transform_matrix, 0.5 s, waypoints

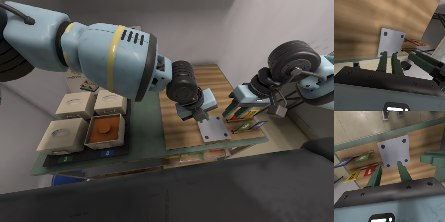R 377 -282 957, 0 16 -99, 0 99 16, 44. L 378 -173 951, 0 -50 -87, 0 -87 50, 13. Base. Head -8 55. Camera 184 -10 1303, 57 -8 -82, -14 -99 0
right matrix: -1.000 0.000 0.002 0.377 0.001 0.988 0.155 -0.282 -0.002 0.155 -0.988 0.957; gripper: 0.044
left matrix: 1.000 0.004 -0.004 0.378 0.001 -0.865 -0.501 -0.173 -0.006 0.501 -0.865 0.951; gripper: 0.013
base: 0.000 0.000 0.000
head: -0.138 0.959

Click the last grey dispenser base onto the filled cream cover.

right matrix: -1.000 0.001 -0.001 0.377 0.000 0.988 0.155 -0.285 0.001 0.155 -0.988 0.884
left matrix: 1.000 0.003 -0.002 0.377 0.001 -0.866 -0.500 -0.177 -0.003 0.500 -0.866 0.882
